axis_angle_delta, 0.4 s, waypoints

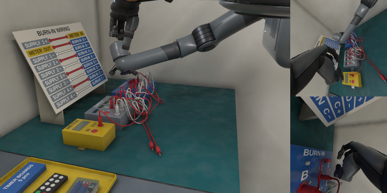R 649 -389 94, -43 -57 -70, 73 -68 10, 7, tips 17 30 107, 25 63 109, 6 44 75, -13 40 67. L 502 109 304, 17 -1 -99, -47 88 -9, 7, tips 17 -30 108, 25 -63 109, 6 -44 75, -13 -40 66. Base. Camera 252 762 424, 26 -90 -35, -96 -28 0

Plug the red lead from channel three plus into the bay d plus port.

right position: 0.1 0.0 -3.8; rotation: 0.18 -0.12 0.98 1.3; gripper: 0.7; thumb: -0.1 -0.1 0.0; index: 0.0 0.0 0.0; middle: 0.0 0.0 0.0; ring: 0.0 0.0 0.0
left position: 0.0 0.0 0.0; gripper: 0.7; thumb: 0.0 0.0 0.0; index: 0.0 0.0 0.0; middle: 0.0 0.0 0.0; ring: 0.0 0.0 0.0
base: 0.0 0.0 0.0
